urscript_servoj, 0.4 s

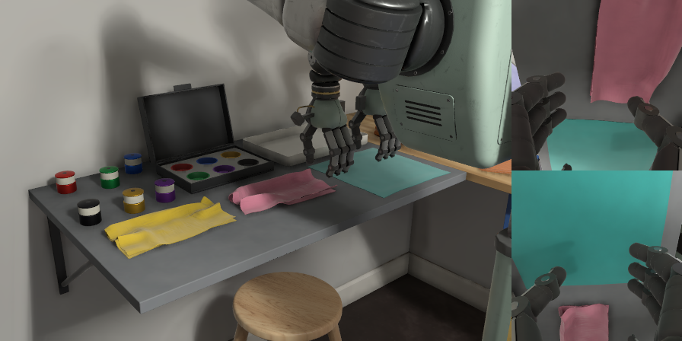R joints 112 43 -122 127 -67 3 -9, 421 -207 76, 1 0 -100, -100 1 -1, 70, tips 0 -44 145, 23 43 147, 0 43 146, -23 43 147. L joints 108 2 -113 106 -63 11 13, 419 -46 75, 0 -1 -100, 100 -2 0, 69, tips 0 44 145, 23 -43 147, 0 -43 147, -23 -42 147. Torso joints 689. Base. Camera -377 747 479, 74 -57 -35, -61 -79 -1
servoj([1.9592, 0.7482, -2.1306, 2.2105, -1.1752, 0.0492, -0.1630]) # right
rq_move(114) # right
set_thumb([0.000, -0.044, 0.145]) # right
set_index([0.023, 0.043, 0.147]) # right
set_middle([0.000, 0.043, 0.146]) # right
set_ring([-0.023, 0.043, 0.147]) # right
servoj([1.8876, 0.0298, -1.9763, 1.8541, -1.1003, 0.1942, 0.2186]) # left
rq_move(115) # left
set_thumb([0.000, 0.044, 0.145]) # left
set_index([0.023, -0.043, 0.147]) # left
set_middle([0.000, -0.043, 0.147]) # left
set_ring([-0.023, -0.042, 0.147]) # left
set_torso([0.689])
set_base([0.000, 0.000, 0.0000])

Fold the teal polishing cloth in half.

servoj([1.9586, 0.7443, -2.1296, 2.2091, -1.1756, 0.0501, -0.1606]) # right
set_middle([0.000, 0.044, 0.147]) # right
servoj([1.8876, 0.0329, -1.9770, 1.8560, -1.0994, 0.1934, 0.2171]) # left
rq_move(114) # left
set_thumb([0.000, 0.045, 0.145]) # left
set_ring([-0.023, -0.043, 0.147]) # left
set_base([0.015, -0.098, -0.0032])
